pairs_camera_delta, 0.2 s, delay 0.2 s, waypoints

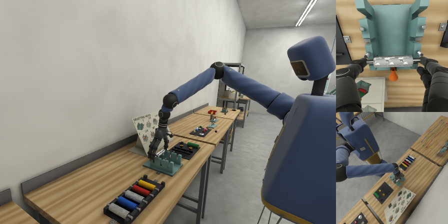R -59 265 1138, -14 96 25, -55 13 -82, 134, tips 0 -76 178, 15 80 177, -15 81 179. Base. Camera 1455, 5 -98 -21

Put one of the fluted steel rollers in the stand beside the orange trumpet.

position x=+0 y=+9 z=+1 rotation rx=+0.2 ry=+0.1 rz=-0.4 grip=-15 thumb thumb_x=+0 thumb_y=+18 thumb_z=+2 index index_x=+0 index_y=-26 index_z=+3 middle middle_x=+0 middle_y=-1 middle_z=+0 | base forward=+0 left=+1 turn_left=+0.0
